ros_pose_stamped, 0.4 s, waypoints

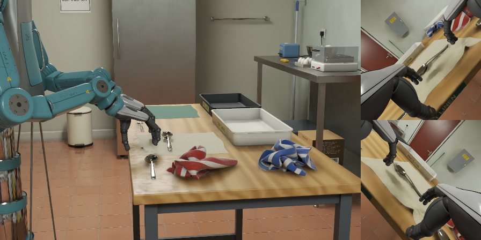R 449 -95 29, 15 2 -99, 98 13 15, 72, tips 15 3 124, 21 90 125, 4 90 125. L 448 92 27, 15 -2 -99, -98 14 -15, 74, tips 15 -2 124, 21 -92 125, 4 -92 125. Base. Camera 369 -1654 437, 13 97 -21, 99 -13 -1
right_pose: {position: {x: 0.4487, y: -0.0954, z: 0.0293}, orientation: {x: 0.655, y: 0.752, z: 0.059, w: 0.050}}
right_gripper: {position: 0.0717}
right_thumb: {thumb_x: 0.0148, thumb_y: 0.0033, thumb_z: 0.1242}
right_index: {index_x: 0.0210, index_y: 0.0900, index_z: 0.1253}
right_middle: {middle_x: 0.0041, middle_y: 0.0900, middle_z: 0.1252}
left_pose: {position: {x: 0.4479, y: 0.0925, z: 0.0266}, orientation: {x: -0.653, y: 0.753, z: -0.057, w: 0.049}}
left_gripper: {position: 0.0743}
left_thumb: {thumb_x: 0.0148, thumb_y: -0.0024, thumb_z: 0.1240}
left_index: {index_x: 0.0211, index_y: -0.0915, index_z: 0.1253}
left_middle: {middle_x: 0.0040, middle_y: -0.0920, middle_z: 0.1255}
base: {forward: 0.0000, left: 0.0000, turn_left: 0.000}

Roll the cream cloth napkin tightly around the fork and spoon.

right_pose: {position: {x: 0.4400, y: -0.0959, z: 0.0270}, orientation: {x: 0.654, y: 0.750, z: 0.072, w: 0.063}}
right_gripper: {position: 0.0721}
right_thumb: {thumb_x: 0.0148, thumb_y: 0.0034, thumb_z: 0.1242}
right_index: {index_x: 0.0207, index_y: 0.0898, index_z: 0.1252}
right_middle: {middle_x: 0.0042, middle_y: 0.0906, middle_z: 0.1249}
left_pose: {position: {x: 0.4413, y: 0.0940, z: 0.0272}, orientation: {x: -0.654, y: 0.751, z: -0.069, w: 0.061}}
left_gripper: {position: 0.0748}
left_thumb: {thumb_x: 0.0148, thumb_y: -0.0022, thumb_z: 0.1239}
left_index: {index_x: 0.0210, index_y: -0.0910, index_z: 0.1252}
left_middle: {middle_x: 0.0041, middle_y: -0.0922, middle_z: 0.1255}
base: {forward: 0.0001, left: 0.0000, turn_left: 0.000}
